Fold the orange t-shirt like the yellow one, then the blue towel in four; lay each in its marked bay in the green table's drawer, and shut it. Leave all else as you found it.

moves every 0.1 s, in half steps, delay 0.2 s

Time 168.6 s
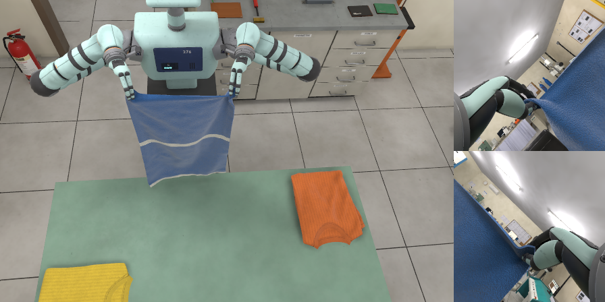C561 R440701408524571433524429434000t514538602i517548605m506548605e361724437 L518701415488571430513571570000t513462602i519449606m503456603e590726466

R502524476 L502524476e493538487
R500524472 L502524472500498500500e491542483
R500526470498502500500 L502526470e493542487
R502528470 L502526470498498500500
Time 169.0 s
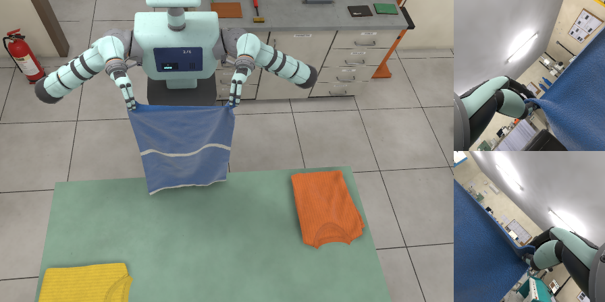C561 R440707401524571434524429434000t514538602i517548605m506548605e361733436 L519707408488571430512571570000t513462602i519449606m503456603e589734464

R503528468 L503526468
R501526466500502500500e510544497 L505526466
R501526466 L505528466498498500500
R503528464498502500500 L503528464
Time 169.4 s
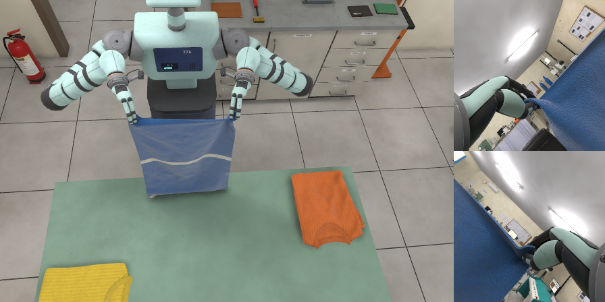C561 R441714393524570433523429434000t514538602i517548605m506548605e363742435 L519714400489570430512571569000t513462602i519449606m503456603e587742462

R503530462 L503530462
R503532462498502500500 L503530462500498500500
R503532462 L503530462
R501532460 L503532462498498502500
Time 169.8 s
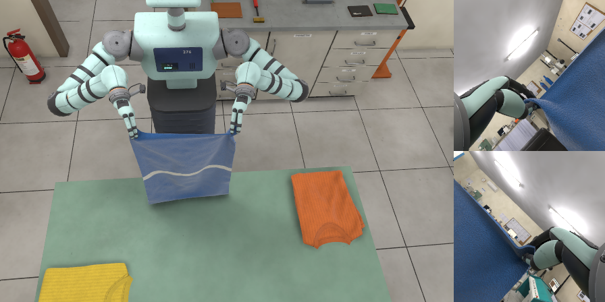C561 R442722384523570432522428434000t514538602i517548605m506548605e365750435 L520722391490570429511571569000t513462602i520449606m503456603e584750461

R501534460498502500500 L505534460
R503534460 L503534460498498500500
R503534460 L503534460
R501534460498502498500 L505534460498498500500
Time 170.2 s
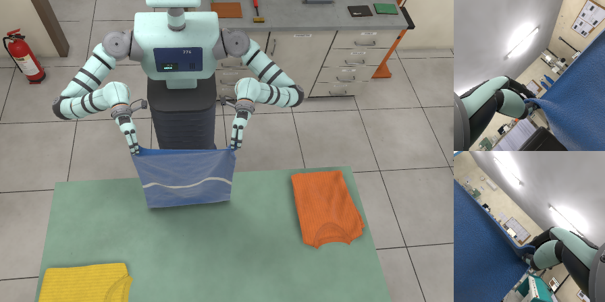C561 R443730375522569432522428434000t514538602i517548605m506548605e367756436 L521730381490569429510572569000t513462602i520449606m503456603e581757460

R501536460496502498500 L505534460496498500500
R503536460 L503536460
R503536462 L503536462
R501534462498502500500 L505536462
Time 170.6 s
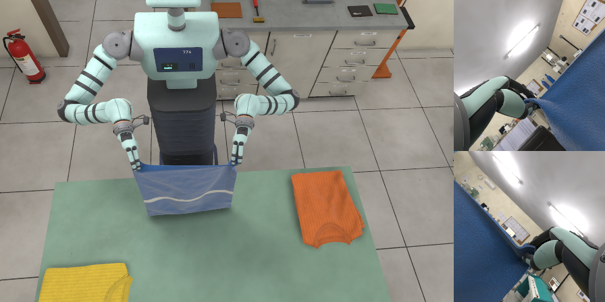C561 R444739365522568430521427435000t514538602i517548605m506548605e369762437 L522738372491568428509573568000t513462602i520449606m503456603e578763460

R501534460 L503536462498498502500
R503536460498502500500e512510497 L503534462
R503536462 L505534462498498500500
R501534464498502498500 L505534462496498500500
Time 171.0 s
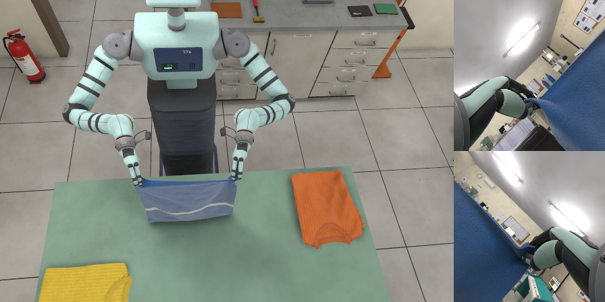C561 R445748355521568430520426435000t514538602i517548605m506548605e372765437 L523747362491568427508573567000t513462602i520449606m503456603e575767459

R501534464 L503534464
R501534466496500500500 L503534466
R503534468496500500500 L505532466496500500500
R503534468496502500500 L505532468496498502500
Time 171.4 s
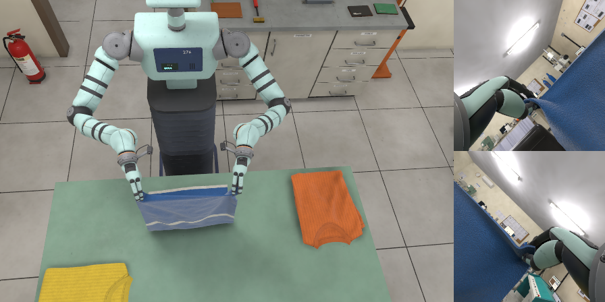C561 R445756347521566428519425436000t514538602i517548605m506548605e376768437 L524756354492567426508574566000t513462602i520449606m503456603e570771457

R501532468 L504532470
R501530468498502498500 L502530470496498500500
R500528470498502498500 L502530470
R502528472 L504530472
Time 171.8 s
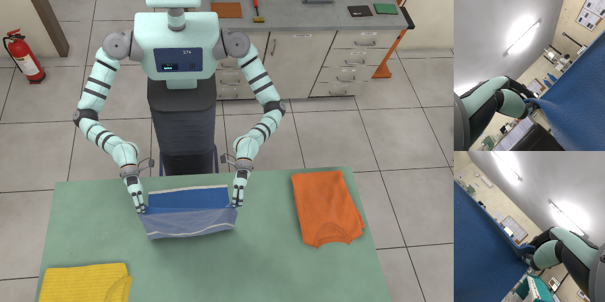C561 R446765339521565427518424437000t514538602i517548605m506548605e381771436 L524764346492565424507576565000t513462602i520449606m503456603e565774456

R500528474496502500500 L504526474498500502500
R500526474 L502526474496498502500
R502524476 L502524476
R500522478498502498500 L504522478
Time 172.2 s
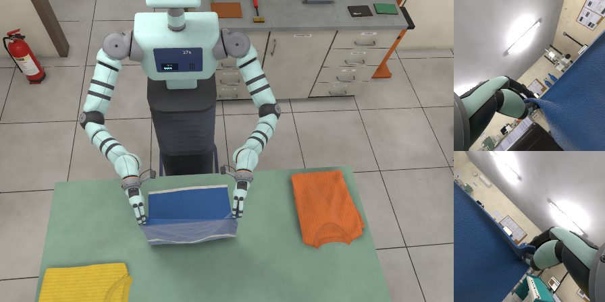C561 R447772332521564426518423439000t514538602i517548605m506548605e386774435 L525772339493564423506577563000t513461602i520449606m503456603e560776454

R500520480496502498500 L504520480498500500500
R500520480 L504520480
R499518482 L503518482498498502500
R499518482498502500500 L503516482
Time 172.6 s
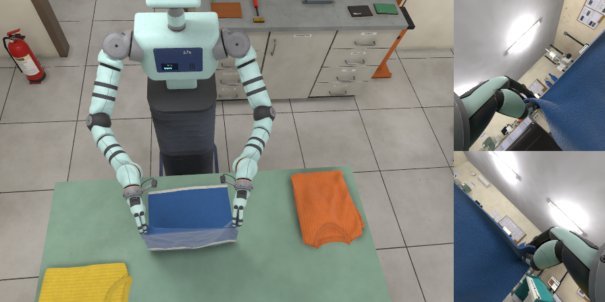C561 R447778327521563425517422440000t514538602i517548605m506548605e392776435 L525778334493563423507578563000t513461602i520449606m503456603e555777451

R499516484 L503514484498498500500
R499512488 L503512488
R498504494 L500506494
hold
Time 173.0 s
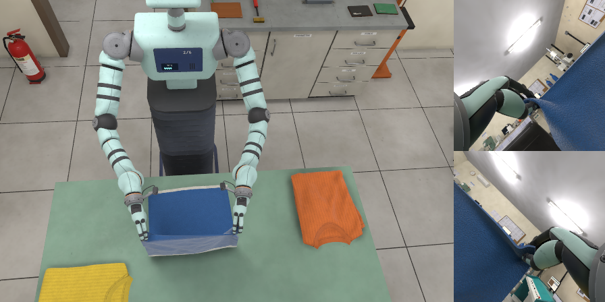C561 R447783323520562424516422440000t514538602i517548605m506548605e398776434 L526783330493562422506578562000t513461602i520449606m503456603e550778450

L502494504
R498494504498500500500
hold
hold
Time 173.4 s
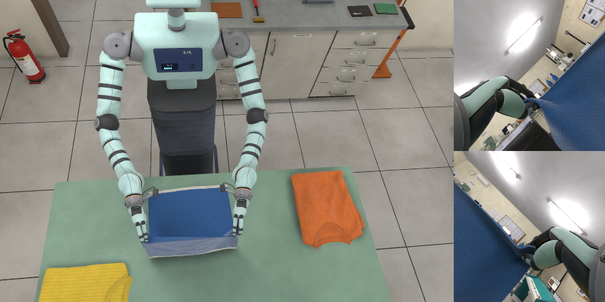C561 R448783322520562424516421441000t514538602i517548605m506548605e399777434 L526783329493562422506578562000t513461602i520449606m503456603e549778449

R498494502
hold
hold
hold
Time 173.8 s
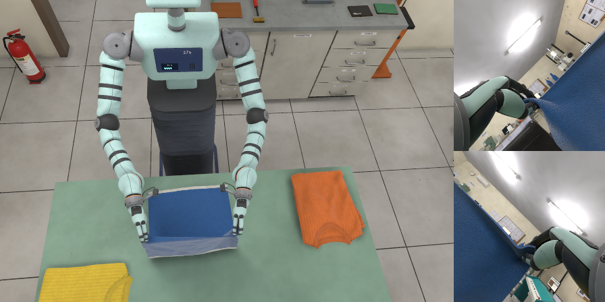C561 R448783322520562424516421441000t514538602i517548605m506548605e399777434 L526783329493562422506578562000t513461602i520449606m503456603e549778449

hold
hold
hold
hold
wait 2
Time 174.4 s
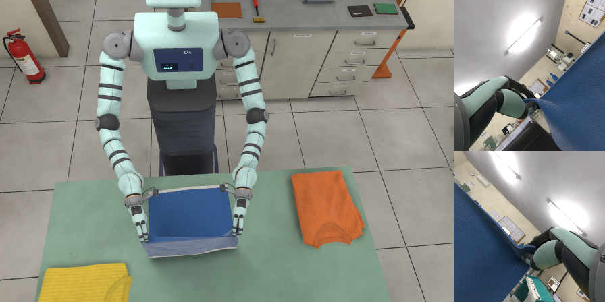C561 R448783322520562424516421441000t514538602i517548605m506548605e399777434 L526783329493562422506578562000t513461602i520449606m503456603e549778449

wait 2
R496504500 L500508504
R496516496502500500500 L498518502
R498522496 L498524502502500500500
R498524496502502500500 L498524502504500500500
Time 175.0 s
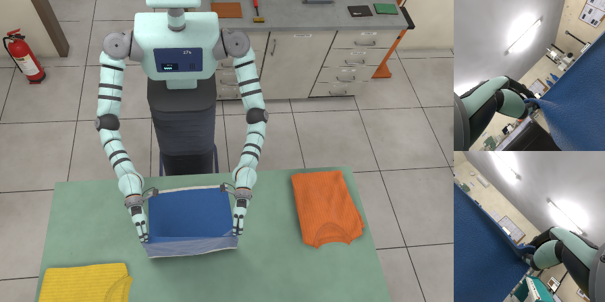C561 R447785322520562424516421440000t514538602i517548605m506548605e400777434 L526785329493562422506578562000t513461602i520449606m503456603e547779450

R498524498504502500500 L500526502
R498524502504500500500 L498526504502500498500
R496526506 L497526508502500498500
R495526512502500500500 L497526514502500500500
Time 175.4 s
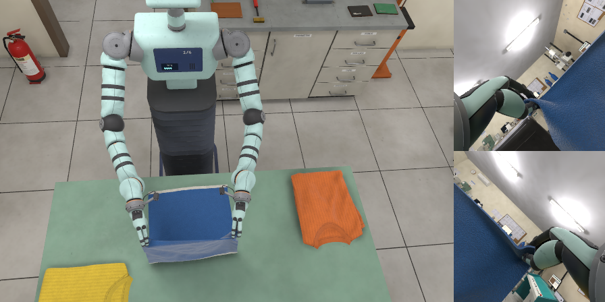C561 R447791321520564426516423438000t514538602i517548605m506548605e404778435 L525792329493564423506577563000t513461602i520449606m503456603e545780450

R494526520502498502500 L496526522502502500500
R496524528502498502500 L498524530502502500500
R493526536e474520518 L497526540504500500500
R493526542502498500500e470522522 L494526546
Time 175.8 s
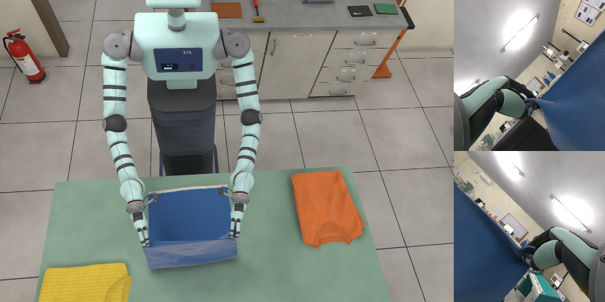C561 R447798323520565427518424438000t514538602i517548605m506548605e404782438 L525798332493565424507576565000t513461602i520449606m503456603e545785453

R492528544504498500500 L494526548502502500500
R492528544504498500500 L494528546502504500500e519522534
R495530542 L496530544
R495530540502498500500 L496530544502502500500
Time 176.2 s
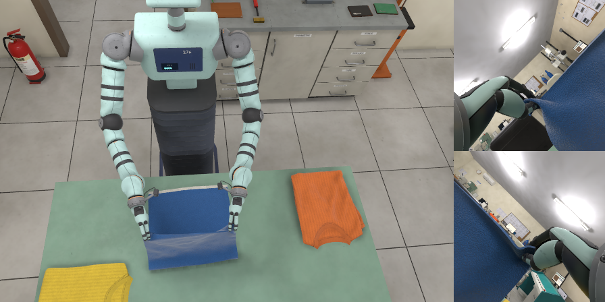C561 R445805332521567428519426436000t514538602i517548605m506548605e397788444 L523805342492567426507575566000t513461602i520449606m503456603e548791462

R495530540 L494530544504502500500
R493530542502498500500 L494532544
R493530542504498500500 L496532546502502498500
R492532544 L496530546504502498500
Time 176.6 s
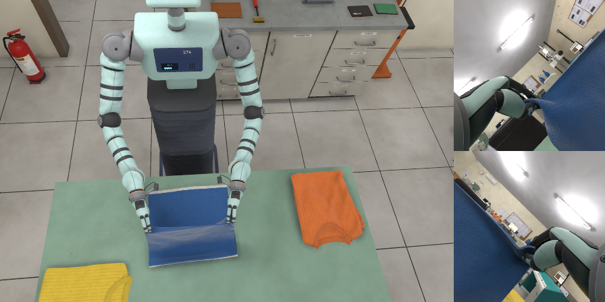C561 R444813340522568430520426435000t514538602i517548605m506548605e394794451 L522813351491568427508573568000t513461602i520449606m503456603e549797470

R494532544502498502500 L496532546
R494530544502498502500 L496532546502502500500
R495532542504500500500 L494532546502502500500
R495534542504500500500 L494532546504502500500
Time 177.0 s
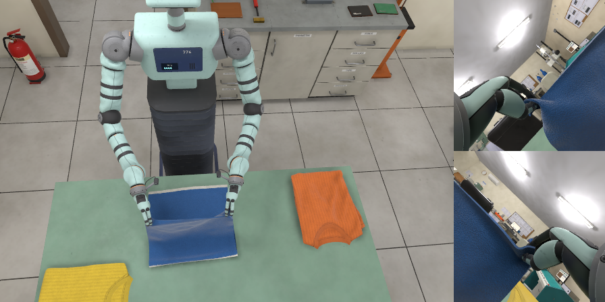C561 R443820349522569431521428434000t514538602i517548605m506548605e392799459 L521820361491570429509572569000t513461602i520449606m503456603e549801479

R493532540502498502500 L494532544
R493532540502498500500 L495534542502502498500
R495532540504498500500 L495534542504502498500
R495532538 L497532542
